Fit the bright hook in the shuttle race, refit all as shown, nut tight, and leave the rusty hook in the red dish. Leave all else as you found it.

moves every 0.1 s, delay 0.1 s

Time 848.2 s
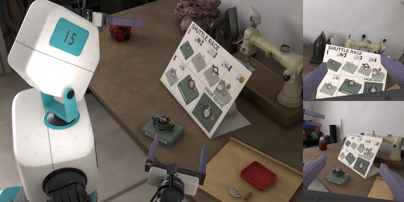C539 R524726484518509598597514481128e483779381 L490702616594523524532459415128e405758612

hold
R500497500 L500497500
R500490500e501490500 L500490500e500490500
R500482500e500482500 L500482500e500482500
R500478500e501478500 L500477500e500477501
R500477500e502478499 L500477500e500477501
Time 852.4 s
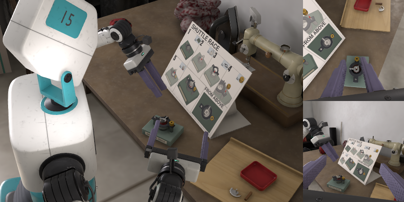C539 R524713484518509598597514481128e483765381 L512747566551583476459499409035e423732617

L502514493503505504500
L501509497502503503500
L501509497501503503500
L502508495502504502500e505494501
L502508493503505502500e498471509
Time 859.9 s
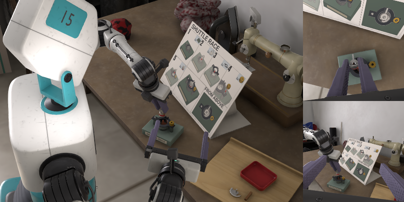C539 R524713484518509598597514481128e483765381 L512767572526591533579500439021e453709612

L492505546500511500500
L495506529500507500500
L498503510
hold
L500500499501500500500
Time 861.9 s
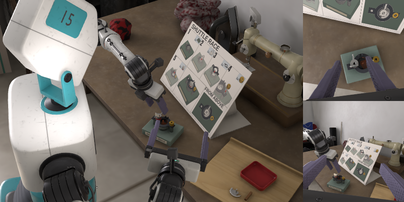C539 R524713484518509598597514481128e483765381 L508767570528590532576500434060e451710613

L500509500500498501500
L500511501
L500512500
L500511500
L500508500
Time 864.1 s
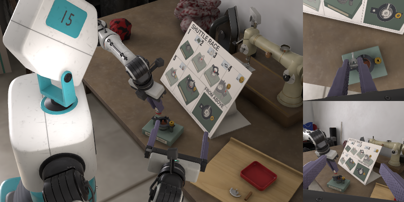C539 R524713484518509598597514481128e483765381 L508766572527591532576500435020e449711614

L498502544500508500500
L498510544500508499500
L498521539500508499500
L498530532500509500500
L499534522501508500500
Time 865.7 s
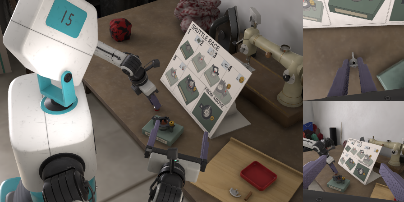C539 R524713484518509598597514481128e483765381 L507789601535590523555500417020e418716620

hold
L501500500
hold
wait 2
L500493500500500500503
L500484499500501501500
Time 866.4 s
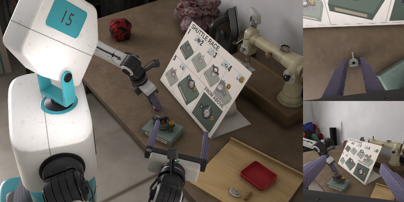C539 R524713484518509598597514481128e483765381 L507789601535591523555500417032e418716620

L500475496498506504500e501491501
L502468492496511506500
L504466485496513508500
L507470477496513509500
L511477470497513509500
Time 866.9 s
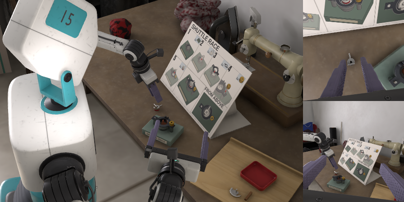C539 R523713484518509598597514481128e482765381 L508775597530594514543500410035e420712620

L512484465497513509500
L513491463497514509500e542492491
L514496462498514509500
L514499462499513509500
L513501462499513509500
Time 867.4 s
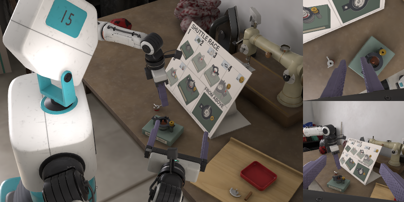C539 R524713484518509598597514481128e483765381 L515767578515599503518500402035e441709617

L512504466499512508500
L510507471499510507500
L506509481500508505500
L503509491500505503500
L501506497
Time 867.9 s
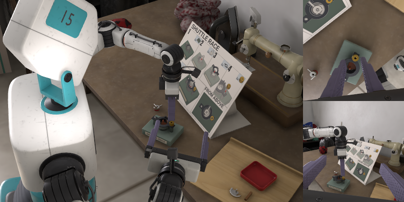C539 R524713484518509598597514481128e483765381 L520770562501600500497500400035e461709608

L500502499500501500500
hold
hold
L501505500500500500495
L501510501
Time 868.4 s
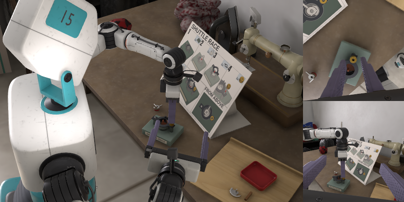C539 R524713484518509598597514481128e483765381 L521771561500600500495500400035e462710607

L500513501
L500513500
L500511500
L500509500
L500505500
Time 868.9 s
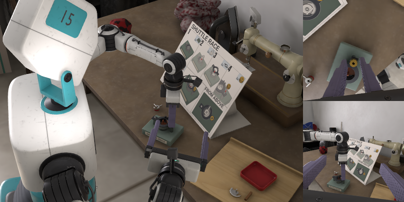C539 R524713484518509598597514481128e483765381 L521777561500600500495500400030e462712607

hold
hold
L500500500499500499470
hold
hold
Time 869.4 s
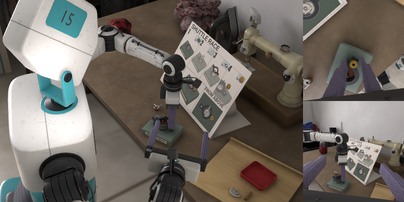C539 R524713484518509598597514481128e483765381 L521779561500600500495500400030e462713607

hold
hold
hold
L501500500500496500500e502495499
L501500500500489500500
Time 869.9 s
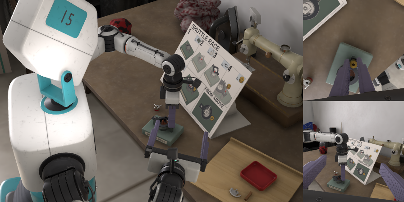C539 R524713484518509598597514481128e483765381 L521779561500600499495499400016e461713607

L501499500500476500500
L501499500500461500500
L501499500500452500500
L501499500500449500500
L501499500500449500500e501497500
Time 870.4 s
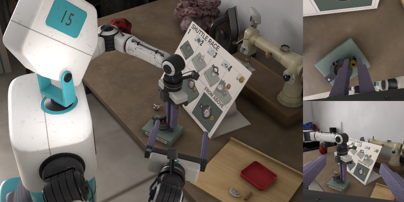C539 R524713484518509598597514481128e483765381 L521779561500600500557499418016e461713607

L501500500500449500500
L501500500501449500500
L501500500501449500500
L501500500500449500500
L501500500500449499500e500499500
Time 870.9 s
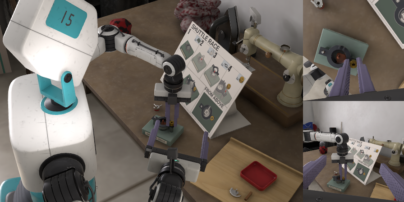C539 R524713484518509598597514481128e483765381 L521779561500600501600500501016e462713607

L501500500500449499500
L501500500500449500500
L501500500500449500500e501498500
L501500500500449500500
L501500500500449500500
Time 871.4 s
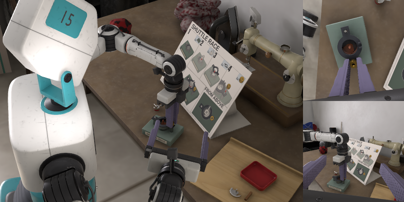C539 R523713484518509598597514481128e483766381 L521778561500600501555500583016e462712607

L501500500500449499500
L501500500500449499500
L500500500500449500500e500499500
L500500500500449500500
L500500500500449500500
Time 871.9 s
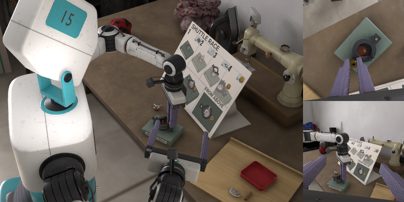C539 R524713484518509598597514481128e483765381 L521778561499600500462500592016e462713607

L500500500500450500500e499499501
L500500500500450500500
L500500500500449500500
L501500500500449500500
L501500500500449500500e499498501
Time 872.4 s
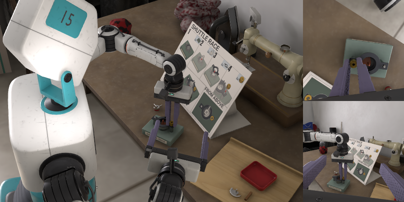C539 R524713484518509598597514481128e483765381 L521778561499600500402499520016e462713607

L501500500500449500500
L501500500500460500500
L501500500500481500500
hold
hold
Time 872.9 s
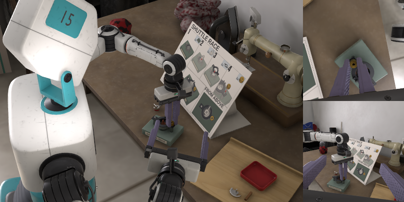C539 R523713484518509598597514481128e483765381 L521778561499600500410499456016e462713607

L501500500500500500511
hold
hold
hold
L500500500500502500500
L499500500500508500500
